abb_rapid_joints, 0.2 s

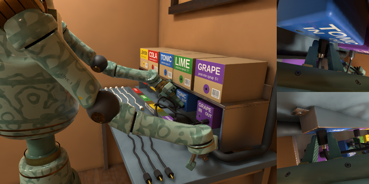R joints 33 -6 34 52 63 -83 109, 576 -178 856, 52 67 -52, -79 61 0, 20. L joints 46 12 -42 46 87 -43 20, 640 87 904, 52 -60 -61, 0 -71 70, 20. Torso joints 438. Base. Camera 150 -733 1253, 29 91 -28, 95 -31 -1
T_ROB_R: MoveAbsJ [32.8,-6.4,34.0,52.4,63.2,-82.8,109.4], vmax, fine, tool0;
T_ROB_R: g_MoveTo 19.7;
T_ROB_L: MoveAbsJ [46.3,11.9,-41.7,46.2,86.8,-43.1,20.1], vmax, fine, tool0;
T_ROB_L: g_MoveTo 19.7;
Set_torso [438.4];
Set_base [0.0,0.0,0.0];

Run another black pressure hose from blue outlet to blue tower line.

T_ROB_R: MoveAbsJ [33.6,-5.9,34.0,50.3,62.6,-80.7,107.8], vmax, fine, tool0;
T_ROB_R: g_MoveTo 0.0;
T_ROB_L: MoveAbsJ [47.6,10.1,-41.1,42.0,87.8,-42.6,17.2], vmax, fine, tool0;
T_ROB_L: g_MoveTo 0.0;
Set_base [-0.2,0.0,0.0];
